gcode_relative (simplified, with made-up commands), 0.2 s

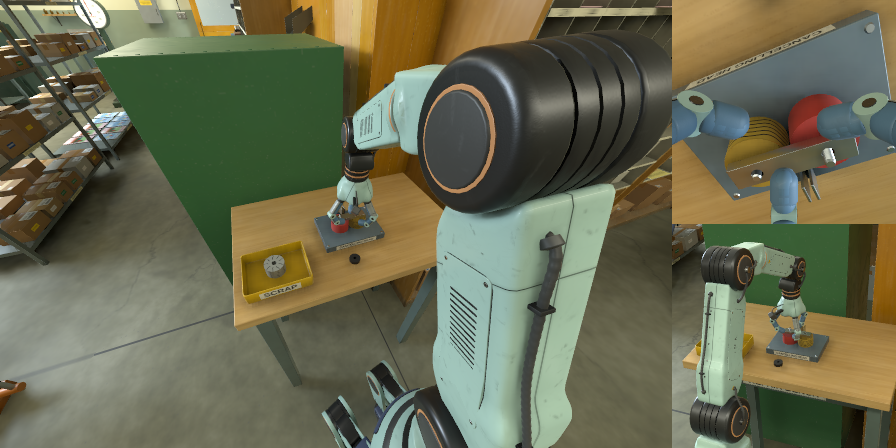R 415 -142 79, 3 2 -100, 92 39 4, 44, tips 0 -31 132, 26 15 132, -26 15 132. Camera 50 163 525, 59 -41 -70, -57 -82 0

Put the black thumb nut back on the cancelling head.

G91 G1 X-21.7 Y11.5 Z-11.7 A-0.8 B0.4 C20.1 S44.2
